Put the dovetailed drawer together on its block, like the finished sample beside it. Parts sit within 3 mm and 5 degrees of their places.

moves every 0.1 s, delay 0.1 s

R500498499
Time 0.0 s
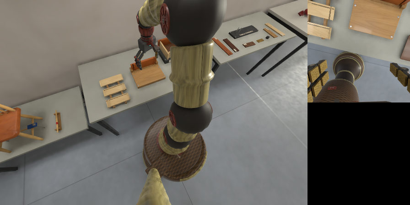C564 R491650396500600499576501565132e520531308

B498504500
B494514500
R500498497 B489526500
B485534500
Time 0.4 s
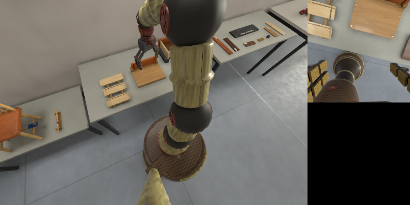C565 R491651396499600499576501565132e519531306

B484536500
B487530500
B492519500
hold
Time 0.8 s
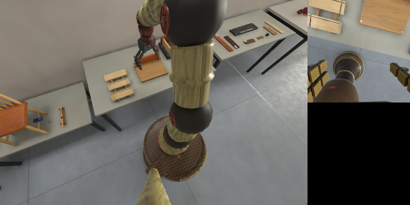C564 R491649397500600500576500565132e521531311

hold
hold
hold
hold
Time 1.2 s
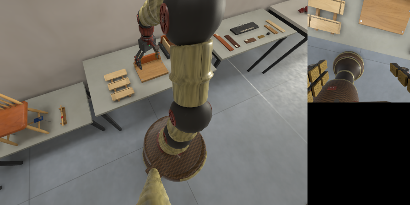C564 R491651396500600499576501565132e519531307

R499497495
hold
hold
hold
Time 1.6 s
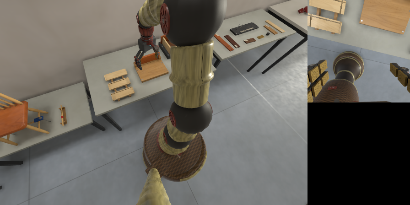C564 R491650397500600499576501565132e520531308

hold
R497504496503503501460
R492511494506507502460
R486519491508511504460
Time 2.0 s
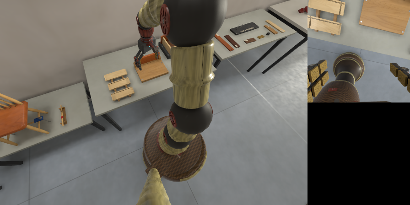C564 R490652396499600502578500563132e519531307

R483523490510513505500
R481525490511514507460
R481526489511514508460
R481526489511514509460
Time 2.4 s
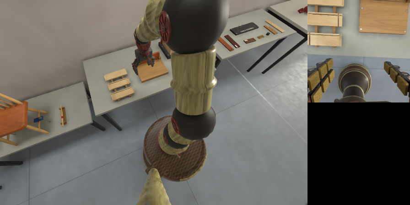C564 R483662393493598516588498547108e519531303

R481526489510514510460
R481526490509513511460
R481526490509513512460
R481526490508513513460
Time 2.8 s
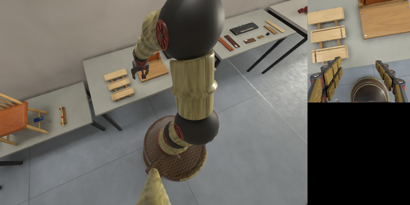C564 R475673389485594531596506529074e518532301

R482526489508512514460
R482526490507512514468e486511515
R481525489506512515500e483513518
R480524489505511516500e481516519
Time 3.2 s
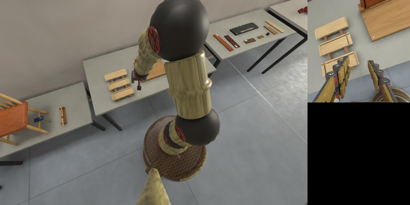C564 R469683386476587543597519514043e514536304

R481524489505511515500e479518520
R483522490505512515500e477521520
R484522491504513515500
R486521491503513515500
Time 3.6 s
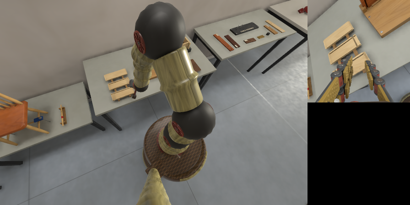C564 R461693382468578554592539500029e506542311

R486520492503512515500
R486520491503512515500
R486520492503512516500
R486520492503512516500
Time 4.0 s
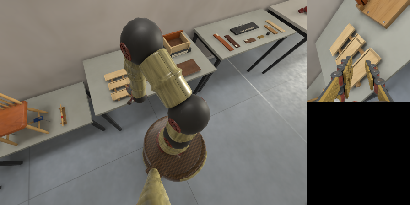C564 R454703378463567565579559484029e495552317

R487520492503511516500
R486520492503511516500
R486519493503511516500
R486519493503510516500
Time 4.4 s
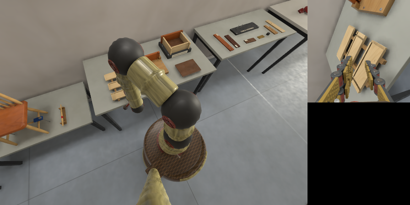C564 R448712375461555574560576475029e482567320

R486520493503510517500
R486520493502509517500
R485519494502509517500
R485517496503508517500
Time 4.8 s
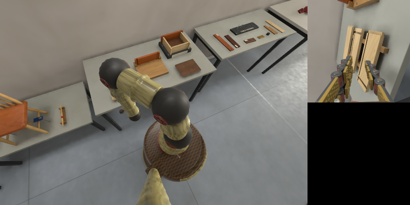C564 R442721372460543581537588471029e469584318

R485516496503507516500
R488513497502505512500
R492508498501504508500
R498503499501502504500
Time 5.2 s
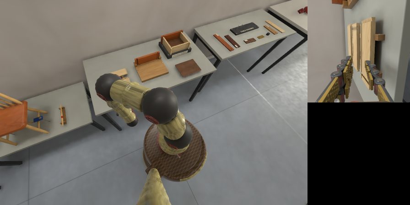C564 R436728371461532586516595472029e460599313

R500499500
hold
hold
hold
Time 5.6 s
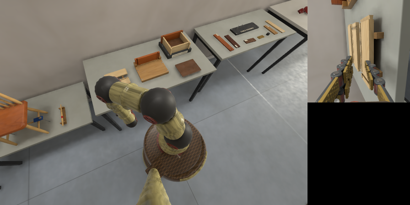C564 R435728371461531587513595472029e459602312

hold
R502498499
hold
R502497500
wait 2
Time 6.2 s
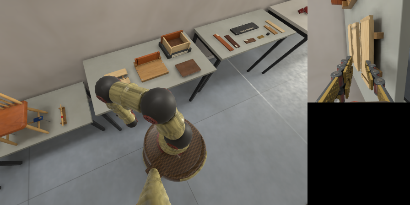C564 R436728371461531587513595472029e459602312

hold
R502508502499500501500
R503516505
R504522507
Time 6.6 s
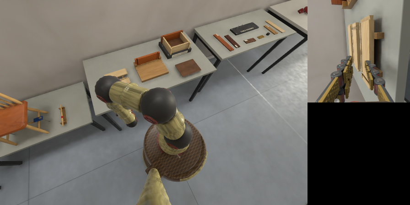C564 R436728371461531587513595472029e459602313

R502522508
R501518510500501501500
R498511513
R496503514
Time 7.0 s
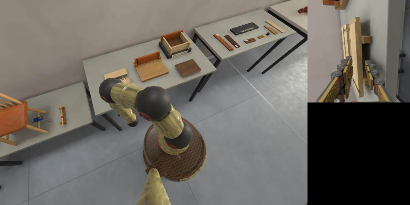C564 R436738374461531587512595472029e458612317

R496500514
R496498513
R496497512
R498493508
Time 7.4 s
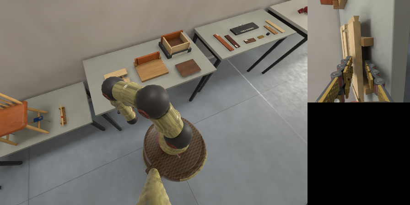C564 R434740380461531587512595472029e459613321

R500490503
R501492499
hold
hold
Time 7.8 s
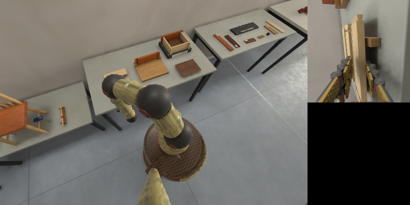C564 R433737382461531587512595471029e460611322

R501499500500500500471
hold
hold
hold
hold
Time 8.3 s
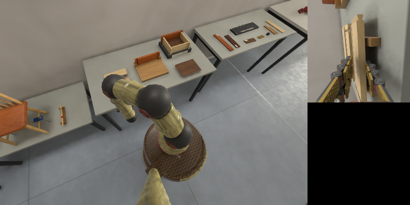C564 R433737382461531587512595471029e460611322

hold
hold
hold
hold
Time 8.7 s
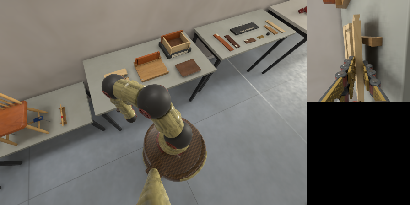C564 R433737382461530587512595472016e460611322

hold
hold
hold
R504489499497499498500
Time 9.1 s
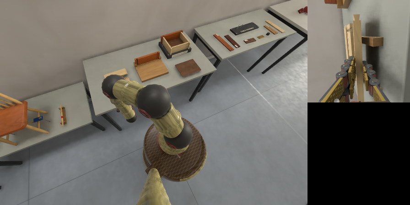C564 R433737383461529588511596473015e460612322

R506477501497499496500
R511467507497497491500
R516464513497495486500
R520466517496493482500
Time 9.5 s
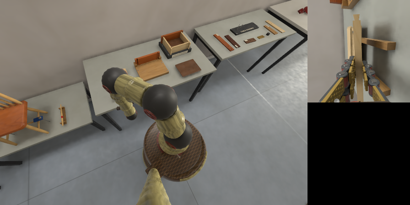C564 R436728384461535585521593471014e464601322

R522470519496493482500
R524475521497493482500
R526480523497493482500
R529484525497493482500
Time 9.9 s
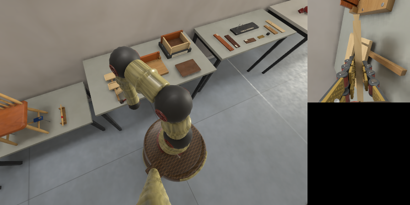C564 R444717392463550579548583470013e477580327

R531486527496493482500
R532488528496492483500
R532488528495492483500
R532488527495491483500
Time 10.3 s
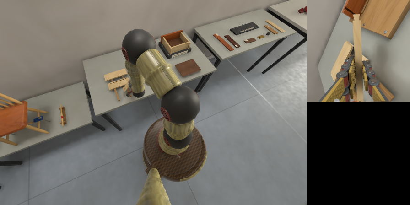C564 R454713402468561573567568472013e491568331

R531487527495491484500
R532488527495490484500
R533488528494490484500
R533487529493490485500
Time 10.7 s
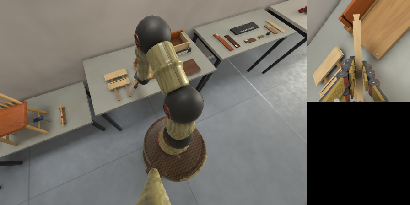C564 R468708415475574562587546480013e502560334

R534486529493490485500
R536486531493490485500
R537486531492491485500
R538486532491490486500
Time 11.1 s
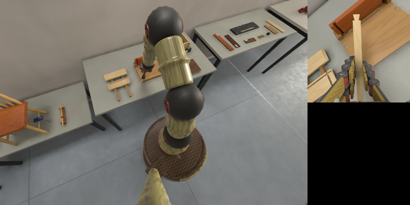C564 R482703428484585550596524490013e510556337

R539485532490489487500
R540485533489489489500
R539485533489488490500
R538486532489488491500
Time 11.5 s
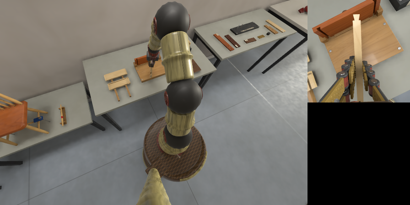C564 R497698441492594534600507503013e516556343

R536485532489487491500
R536485531488487492500
R535487531488486493500
R533493529488486495500
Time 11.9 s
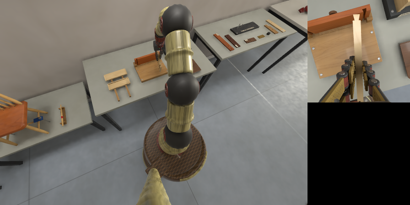C564 R512693455498599516598498522013e521563354

R531499526490487497500
R524503519492490498500
R516504512495493499500
R507501505498496499500
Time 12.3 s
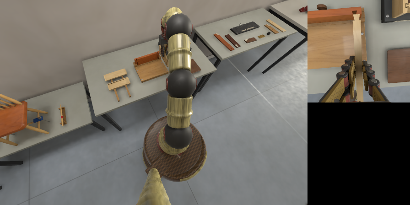C565 R523694465501600501592499539013e526576366

hold
R499497498
hold
hold
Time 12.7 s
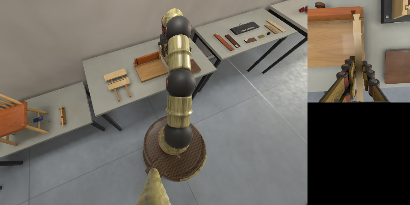C564 R524694466501600501591499541013e526579369

hold
hold
hold
R499497497
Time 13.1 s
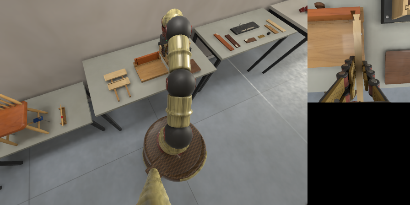C564 R524694466501600501591499541013e526579369

hold
hold
hold
R497502504
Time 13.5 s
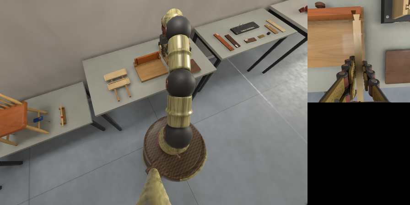C564 R524694466501600501591499541013e526579369

R493505508
R490508510499500500500
R490507511
R491507510
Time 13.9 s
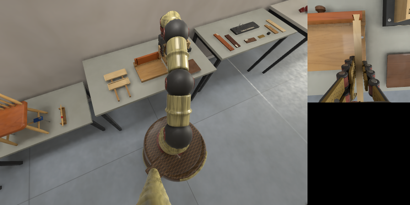C564 R522697469501600500591499541013e525584372

R492507508
R495506504
R498506501
R500507499
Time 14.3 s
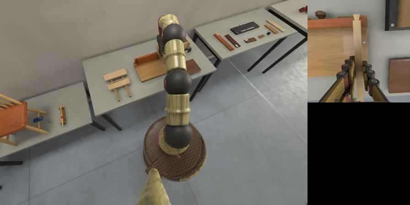C565 R519701473501600500591499541013e524590374

R500507498
R500507498
R500505498
R500502498
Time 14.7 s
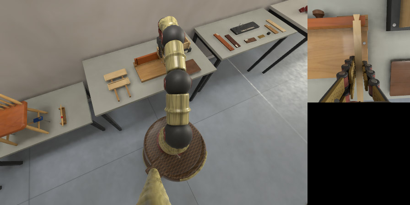C564 R519705473501600500591499541013e523592375

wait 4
R500497498
hold
hold
R500505498
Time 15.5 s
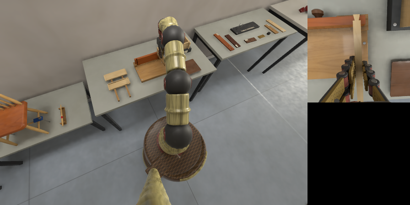C564 R519706473501600500591499541013e523593375

R500513498
R500520498
R499521499
R499521498
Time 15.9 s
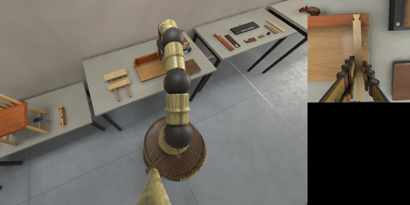C564 R519712473501600500591499541013e523596377

R500520498
R500517498
R500513499
R500508499
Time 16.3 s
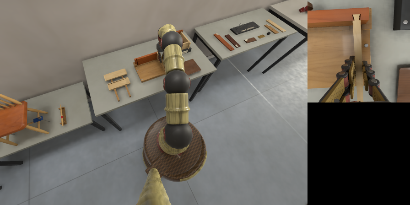C564 R519721473501600500591499541013e523601378

R500505499
hold
hold
R499498499
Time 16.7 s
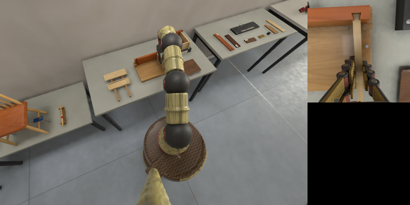C564 R519723473501600500591499541013e523604379

hold
R499498499500499500515
hold
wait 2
R500499498
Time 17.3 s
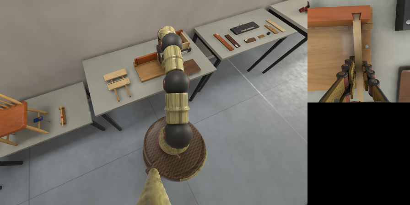C564 R518723473501600499591499541014e523604379

hold
hold
R500497498
hold
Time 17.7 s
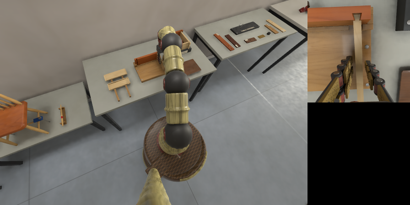C564 R519724473501600499591499541029e523604379

hold
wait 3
R500486498
R500473498
R497459497502499500500
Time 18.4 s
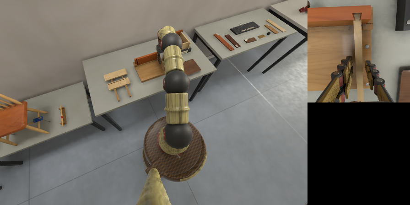C564 R519724473501600499591499541029e523603379

R494458492503497500500
R485464486506492500500
R477476479509487500500
R471489475510485500500
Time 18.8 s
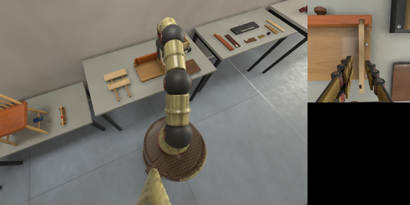C565 R516707471501600505589497546029e522588373

R470495475511484501500
R471502475511484501500
R471504475511484500500
R471505474511485499500
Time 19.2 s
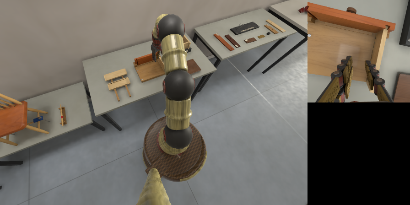C564 R504705461497598520577489563029e518574362

R470505474511485499500
R471505474511485499500
R471505475511485499500
R471505476511485499500
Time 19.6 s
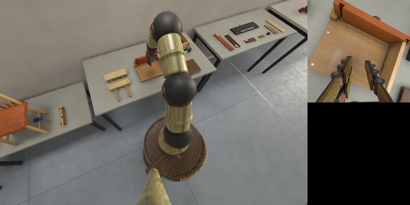C564 R492708451493593535561476576029e513568354

R472506476511485499500
R472506475512485498500
R471505474512485498500e486500494
R470504475512485498500e484501496
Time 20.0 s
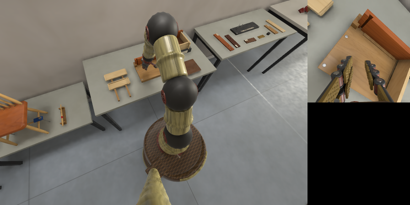C564 R481711442486587548543462582029e508566348

R469504476512485498500
R470507474512486498500
R469506473513486498500
R468506472514487498500
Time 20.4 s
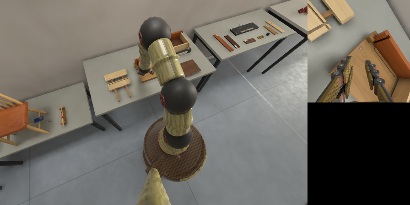C564 R469716432478578558525446581029e502568345

R467506472515488498500
R466506471516490497500
R465506470516491497500
R464507470517491497500
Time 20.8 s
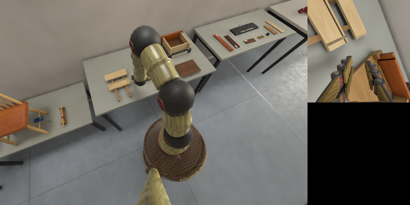C564 R455719421470566569509430570029e493574342

R465507470517491496500
R465508470517492496500
R465509472517493496500
R467513475517494495500
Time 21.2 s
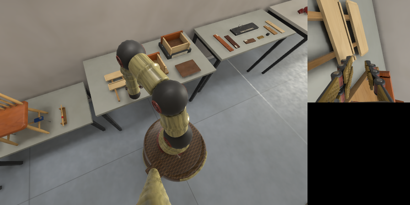C564 R441722409465550579497415552029e479584337

R470515480516496495500
R478514486512497497500
R486511491508498498500
R494505496505499499500
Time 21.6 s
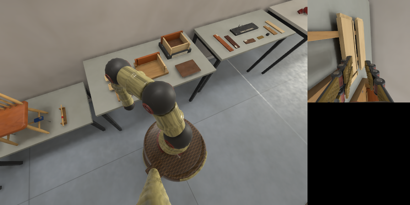C564 R429728400462534586488406532029e465600332

hold
hold
hold
hold
